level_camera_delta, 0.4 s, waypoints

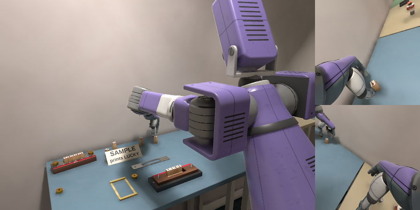R 421 377 1154, 0 100 0, -48 0 88, 96, tips 15 -12 123, 21 106 124, 4 106 125, -13 107 122. L -20 496 1177, 0 100 0, -30 0 -95, 26, tips 15 -18 124, 15 -75 126, 7 -44 74, -10 -41 66. Base. Camera 561, 0 27 96, 100 1 0

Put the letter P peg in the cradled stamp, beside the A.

R500500500500500500500 L503527499500500500492t500495500i500506500m499500500r500501500
